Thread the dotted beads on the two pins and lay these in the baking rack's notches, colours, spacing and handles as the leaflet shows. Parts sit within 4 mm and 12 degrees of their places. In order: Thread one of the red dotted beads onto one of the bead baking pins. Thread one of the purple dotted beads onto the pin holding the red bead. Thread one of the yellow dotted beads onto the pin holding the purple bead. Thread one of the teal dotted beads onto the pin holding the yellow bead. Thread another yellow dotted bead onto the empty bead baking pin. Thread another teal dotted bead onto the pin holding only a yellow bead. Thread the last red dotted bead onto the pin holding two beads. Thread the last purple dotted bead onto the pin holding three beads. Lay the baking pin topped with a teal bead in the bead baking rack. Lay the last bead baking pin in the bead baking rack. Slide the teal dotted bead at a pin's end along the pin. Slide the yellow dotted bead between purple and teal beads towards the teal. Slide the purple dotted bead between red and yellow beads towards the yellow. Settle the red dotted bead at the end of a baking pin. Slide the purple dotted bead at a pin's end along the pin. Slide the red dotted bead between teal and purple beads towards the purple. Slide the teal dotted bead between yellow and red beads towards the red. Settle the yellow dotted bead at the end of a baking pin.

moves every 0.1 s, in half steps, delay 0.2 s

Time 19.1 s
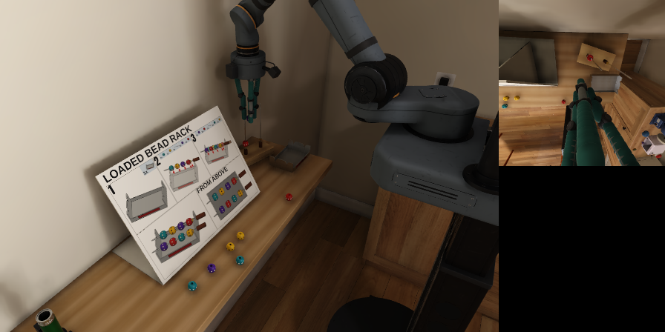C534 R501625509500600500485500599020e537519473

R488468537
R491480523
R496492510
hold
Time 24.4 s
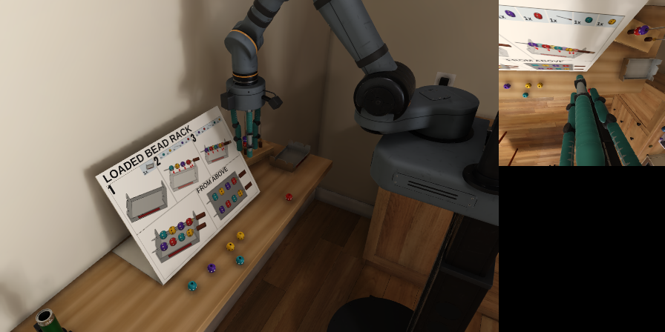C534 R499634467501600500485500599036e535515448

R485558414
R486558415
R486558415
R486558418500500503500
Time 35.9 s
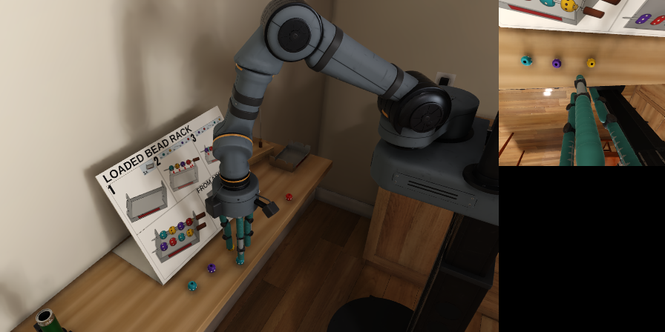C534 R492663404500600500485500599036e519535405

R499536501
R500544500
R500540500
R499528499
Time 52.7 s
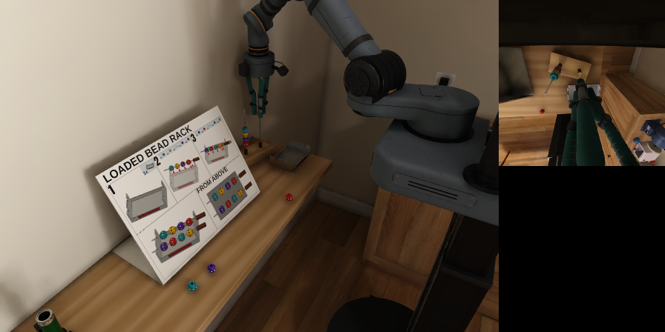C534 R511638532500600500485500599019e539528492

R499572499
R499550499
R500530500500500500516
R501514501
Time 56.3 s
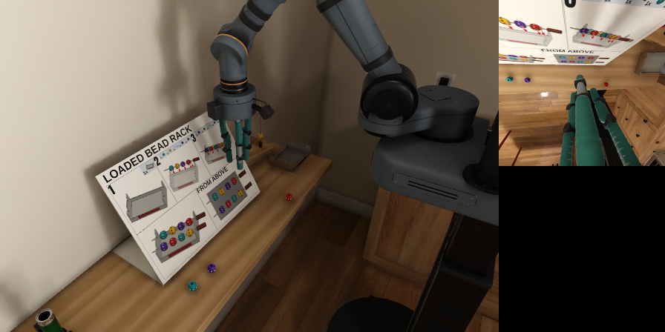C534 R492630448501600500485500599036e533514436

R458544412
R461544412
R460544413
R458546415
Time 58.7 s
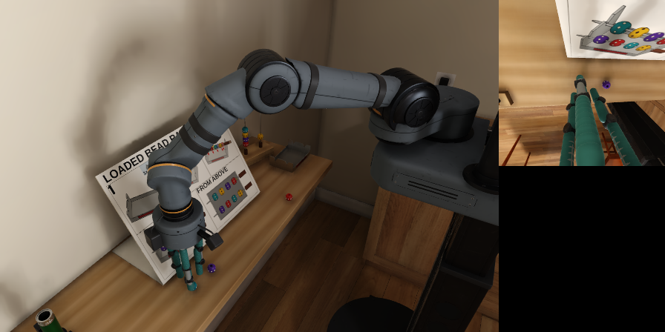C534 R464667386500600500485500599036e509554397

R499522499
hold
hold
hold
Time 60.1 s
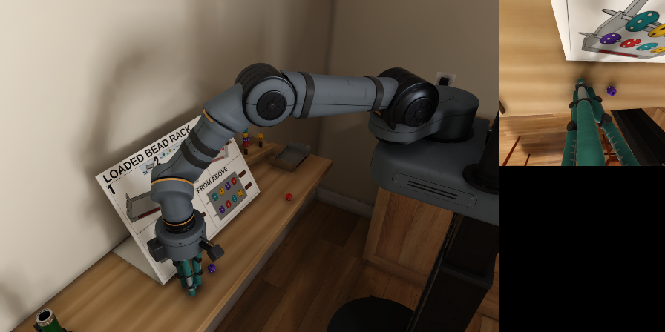C534 R464674386500600500485500599020e507560397

R500494500
R500484500
R506470509500500500504
R511452523
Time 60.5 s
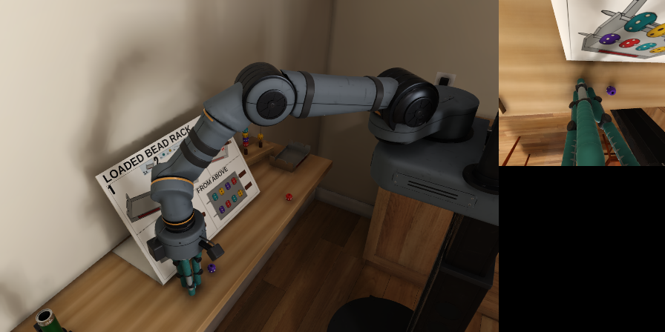C534 R464673386500600500485500599019e507560397

R520444543
R529446567
R536452585e522436548
R538456589
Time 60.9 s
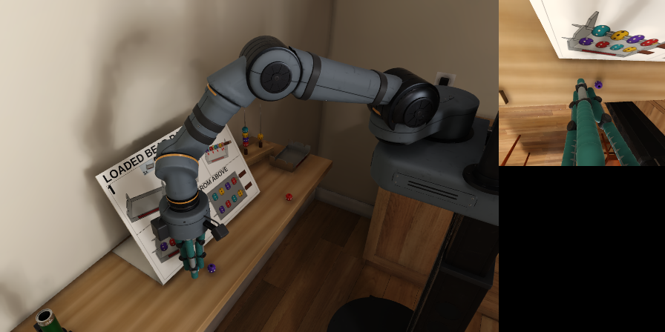C534 R467663392499600500485500599019e510550400

R539456588
R538456586
R536458591
R535458592
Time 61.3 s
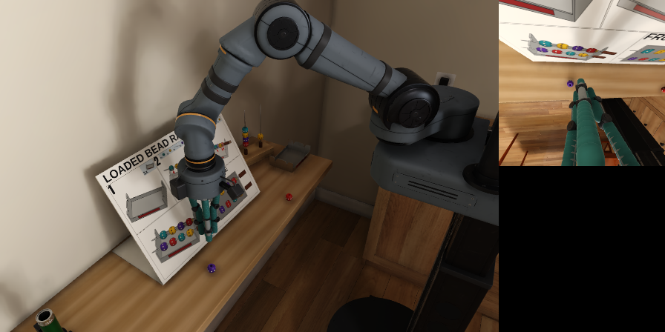C534 R475653411499600499485500599019e515536411

R536460591
R536462591
R535464592
R533464594
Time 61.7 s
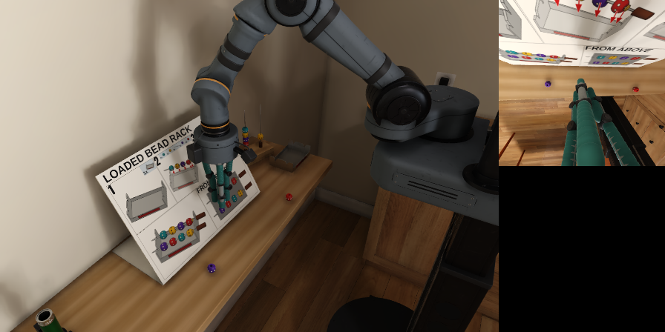C534 R482644431499600500485500599019e521526423

R535466595
R535468595
R533470594e529486550
R529470595
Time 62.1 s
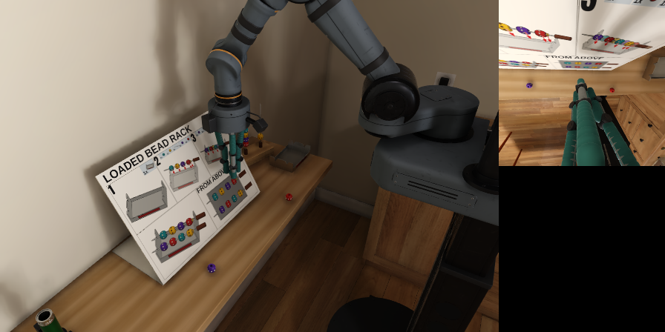C534 R490636451499600500485500599019e528519436

R528472594
R528474596
R528474596
R526474598
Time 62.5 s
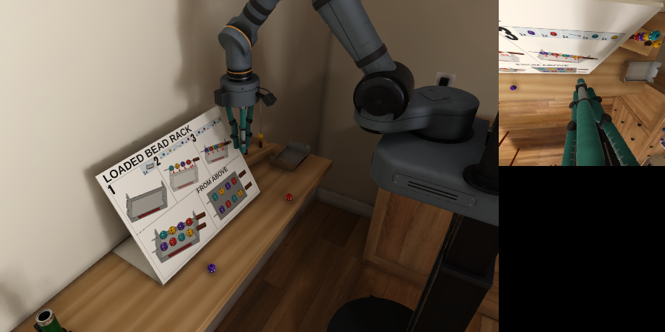C534 R496629472500600500485500599019e534516448

R525474596
R525474596
R525474599
R522474599
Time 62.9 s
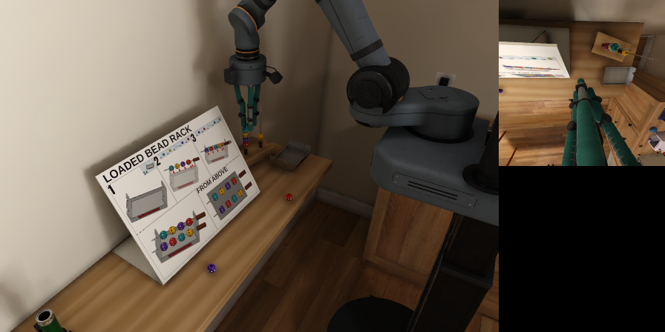C534 R502624493500600500485500599019e538515460

R522474599
R523476598
R521478592
R516480582
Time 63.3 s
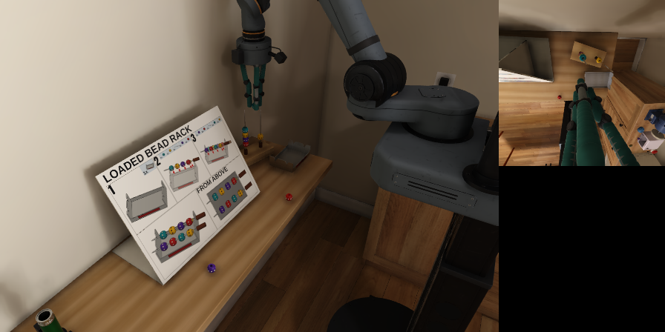C534 R507618514500600500485500599019e542516473

R514486562
R508490540
R503494520
R501498507
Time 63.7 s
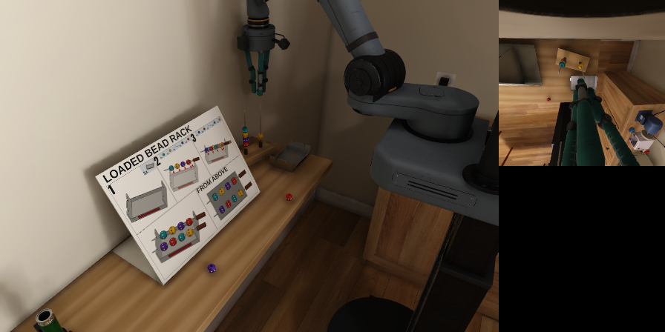C534 R511614531500600500485500599019e544519485

hold
hold
R500510500
R500520500
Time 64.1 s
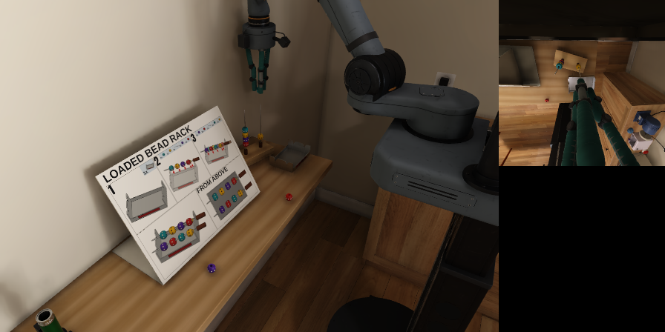C534 R511613532500600500485500599019e545519487

R499530499
R499536499
R500536497
R501532499
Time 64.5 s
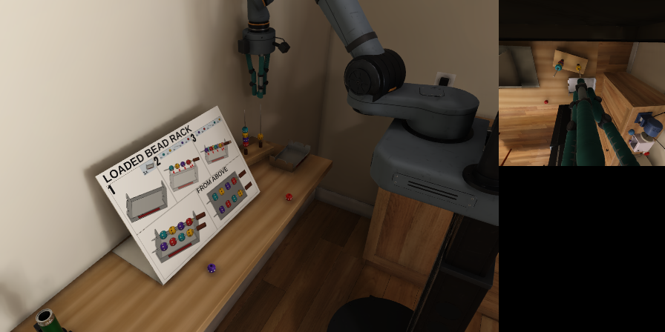C534 R511618532500600500485500599019e544521488

R500528500
R500530500
R500544500e486524506
R500558500
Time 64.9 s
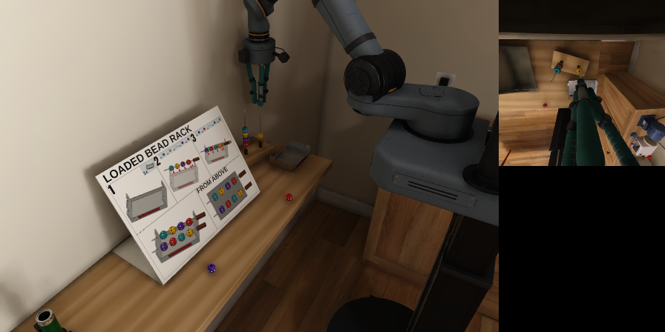C534 R511626532500600500485500599019e542523489

R499572499
R497578500
R499572501
R500564500
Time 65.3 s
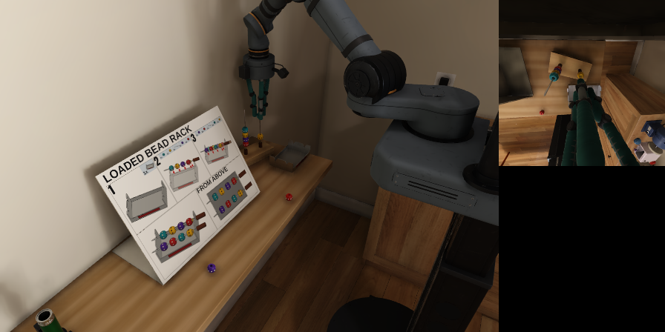C534 R511639531500600500485500599019e539529492

R500546500
R500528500500500500516
R500512500
hold
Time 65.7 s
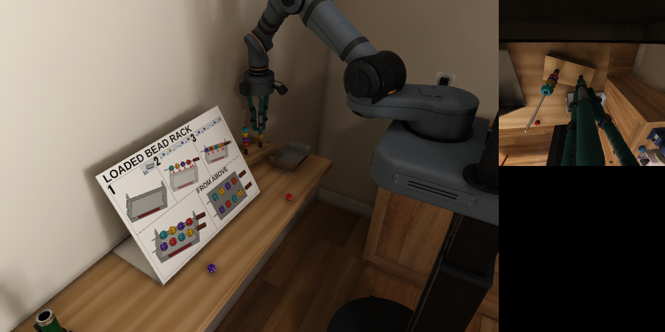C534 R511652532500600500485500599019e536537495

hold
hold
hold
hold
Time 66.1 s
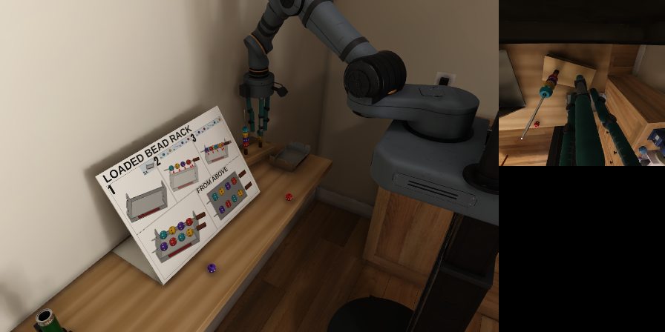C534 R511653532500600500485500599036e536538496

hold
hold
hold
hold
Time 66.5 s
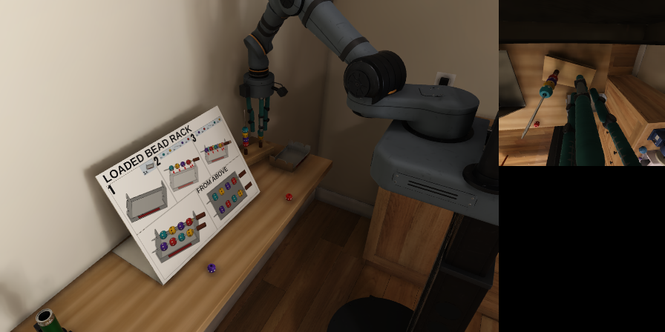C534 R511653532500600500485500599036e536538496

R500490500
R500474500
R500450500
R501430499
R501412499
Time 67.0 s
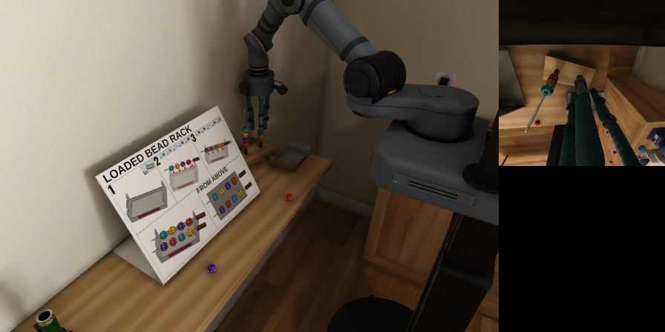C534 R511650532500600500485500599036e536536495

R503402497
R504404482
R509416458
R515448427
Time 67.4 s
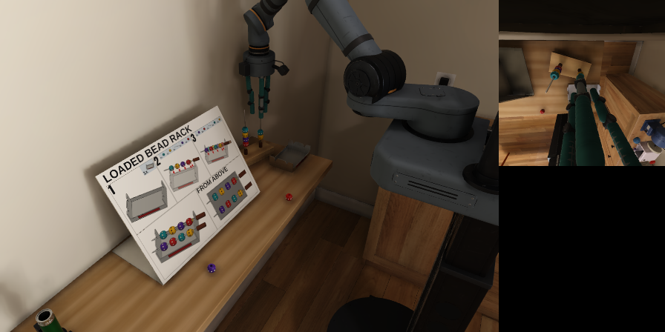C534 R511632532500600500485499599036e540526490

R518480404
R520512395
R525532400
R526548410
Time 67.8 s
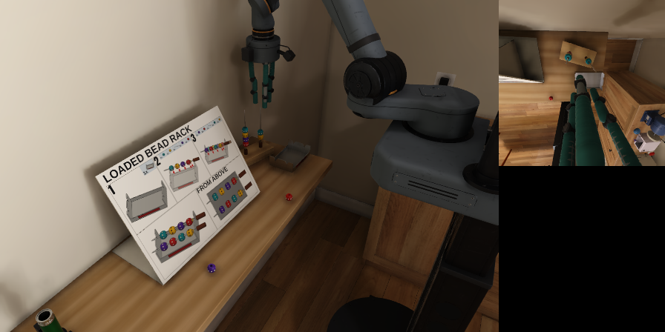C534 R513620518499600501485499599036e545515477

R526560415
R525566420e487510467
R523568421
R525570422
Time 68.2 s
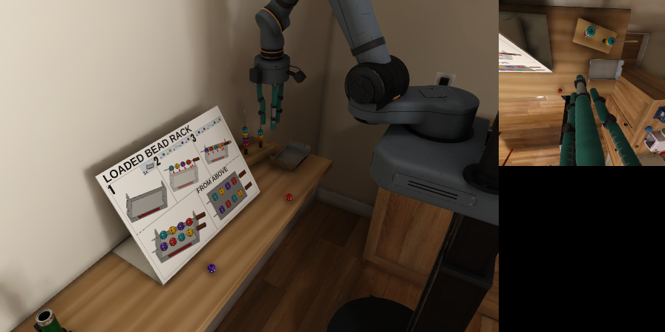C534 R519629498500600500485500599036e546512466

R526572427500498500500
R524572428
R523570429e470544493
R520564435
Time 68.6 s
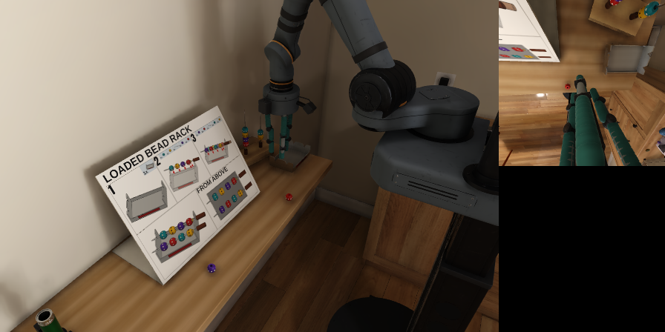C534 R524645481500600500485500599036e541517462

R517554446
R512538463
R507524479
R504510490
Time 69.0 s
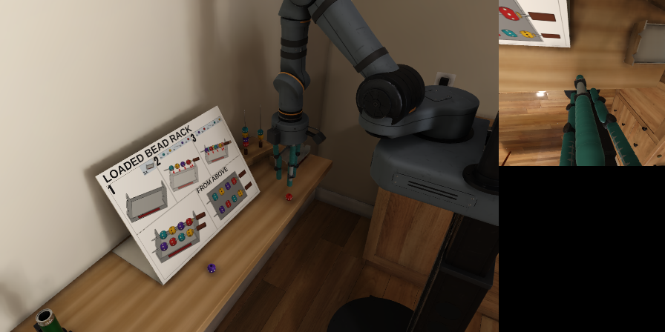C534 R529659467500600500485500599036e535526460

Re520506477
R500500500e523504478
Re523504478
hold
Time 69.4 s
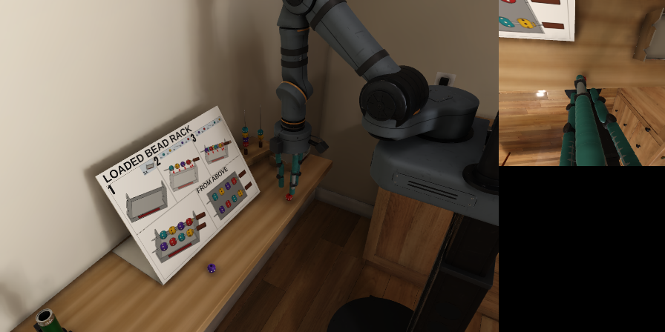C534 R530663464500600500485500599036e534529460

hold
R500512503
R499524504
R500536506
R499544504
R499540504
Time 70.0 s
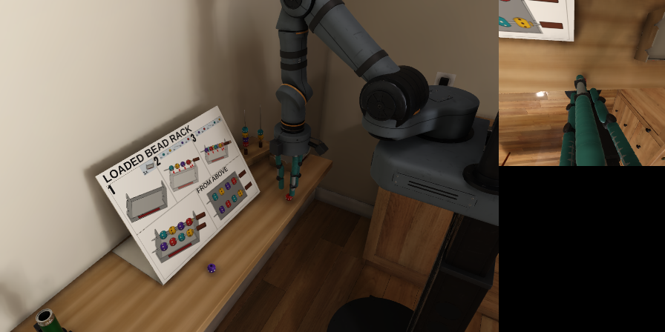C534 R530665465500600500485500599036e533532461

R500528500
R500514500
hold
hold
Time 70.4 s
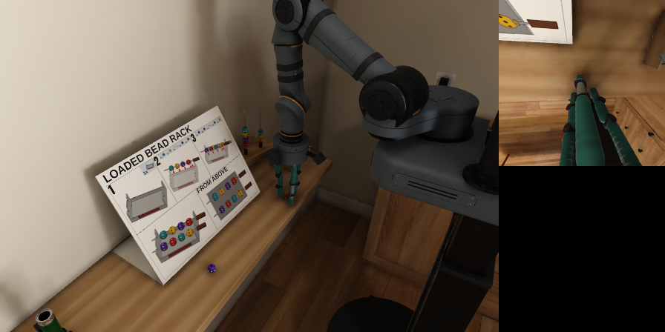C534 R530673465500600500485500599036e530540465

R500500500499500501479
hold
hold
hold
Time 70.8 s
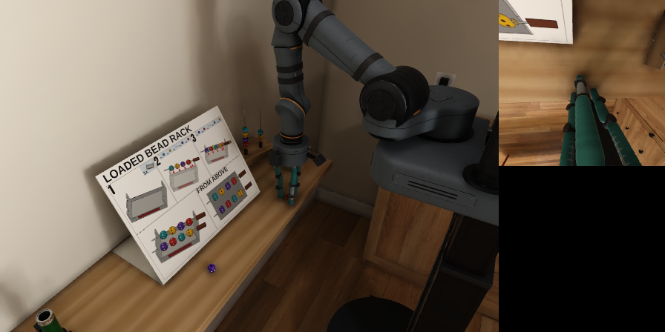C534 R530674465500600500485500599035e530540465

hold
hold
R500500500500500500492
hold
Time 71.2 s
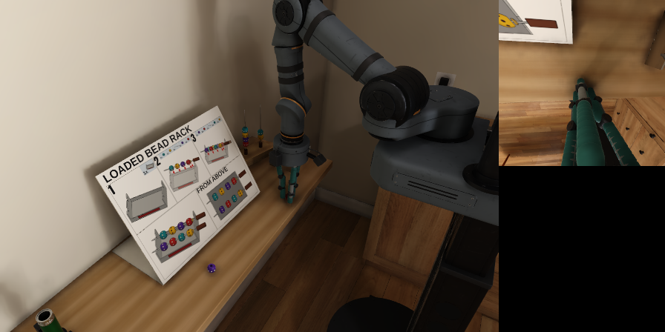C534 R530674465500600500485500599020e530540465

R500498500
R500488500500500500504
R500476503
R499454513
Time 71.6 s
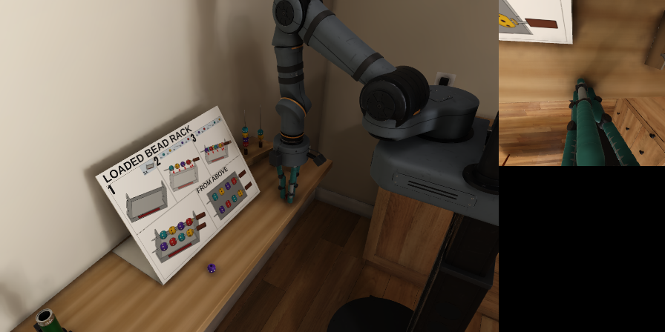C534 R530674465500600500485500599019e530540465

R493436527
R488428548e533438490
R483426568
R480428573499500499500
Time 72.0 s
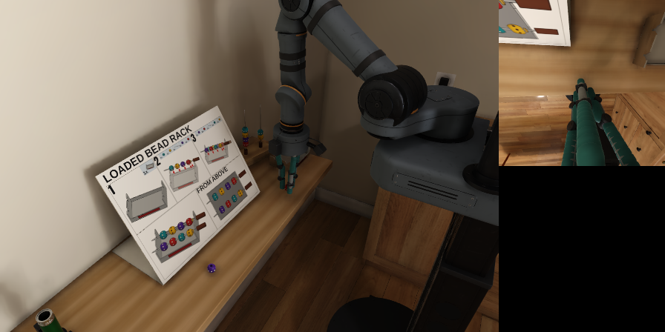C534 R529664468499600500485500599019e533531464

R480428579
R477432582
R475434583
R475436586
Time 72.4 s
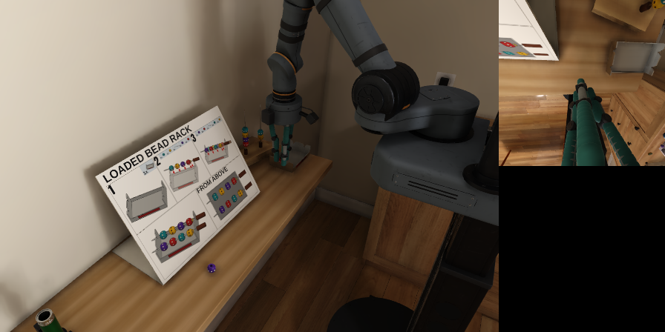C534 R525648483500600500485500599019e541520464

R475438589
R475440589
R475442589
R474442590
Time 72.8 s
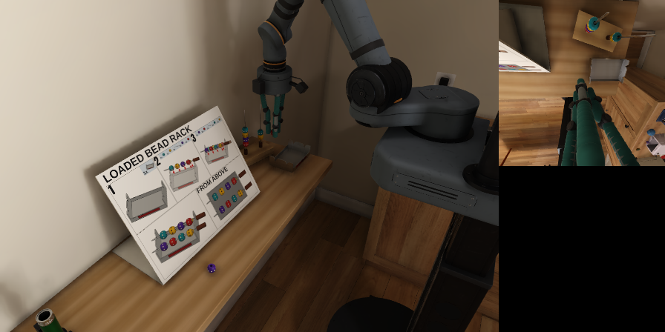C534 R520634501500600499485501599019e544516469

R475442589
R477446582501502501500
R480456571
R486470548
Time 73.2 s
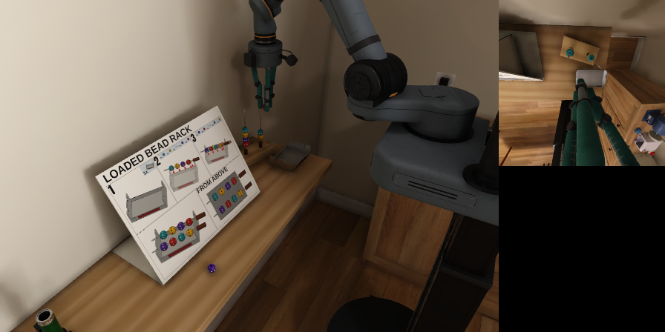C534 R514621520500600499485501599019e544517479

R490482530
R494492514
R499498504
hold
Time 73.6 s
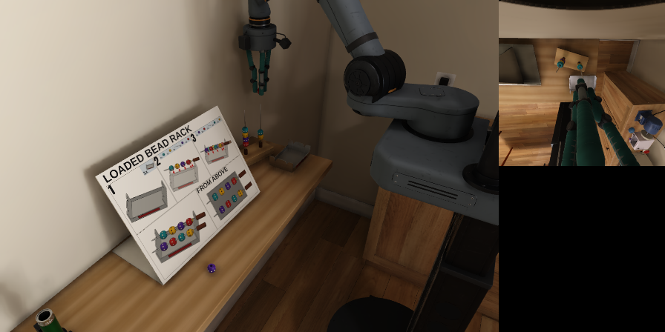C534 R511614531500600500485500599019e544520486

hold
R500510500
R499522501
R499534501
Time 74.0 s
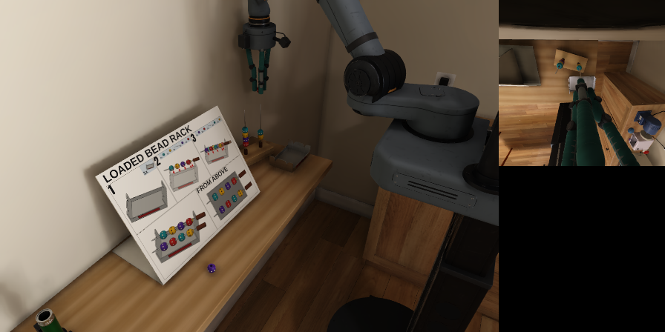C534 R511614532499600500485500599019e544520486

R500538500
R500536500
R500532500
R500534500
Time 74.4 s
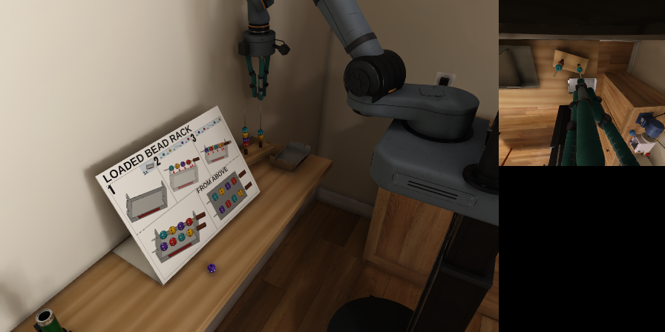C534 R511620532500600500485500599019e543522487

R499540501
R499556501
R500570500
R500576500
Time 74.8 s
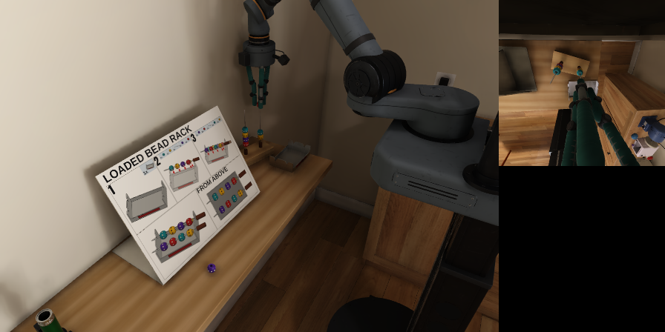C534 R511628532500600500485500599019e541525489

R500570500
R500552500
R500530500501498501516
R500512500
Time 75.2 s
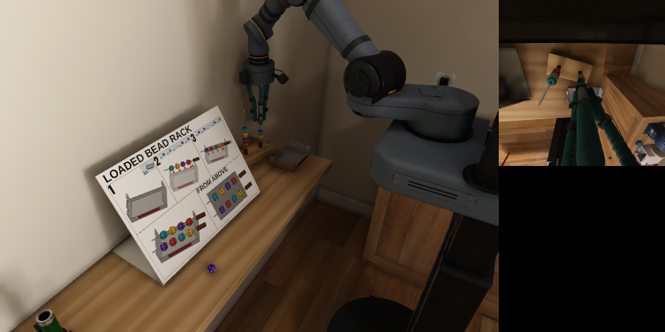C534 R511644532500600499486501599019e538533494

R500504500500500500500
hold
hold
hold
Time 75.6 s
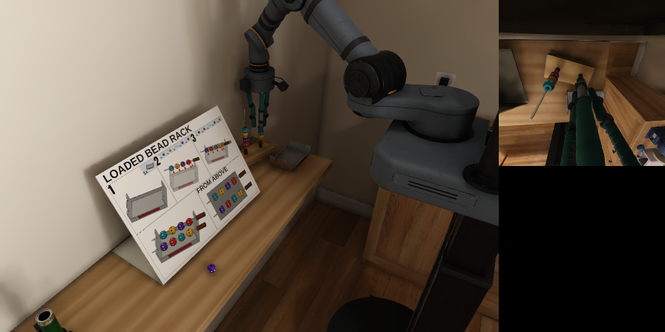C534 R511648532500600500485500599030e537535495

hold
hold
R500490500
R500476500
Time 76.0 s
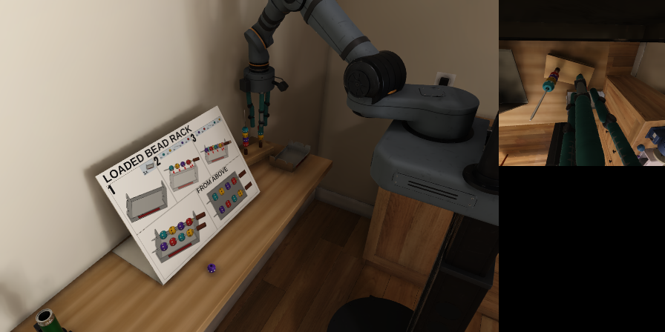C534 R511648532500600500485500599036e537535495

R501452499
R501430499e513468476
R501412499
R500404492
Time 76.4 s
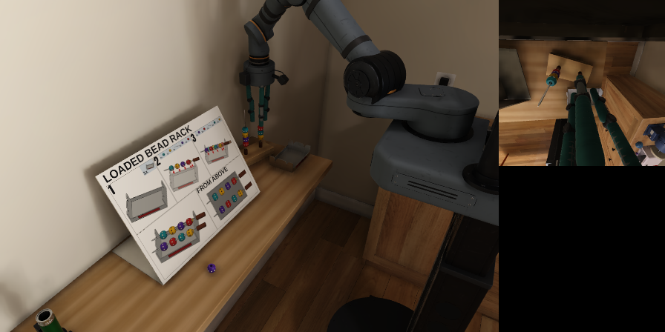C534 R511640532499600500485500599036e538532493

R499420462
R498446429
R495470404
R494484394
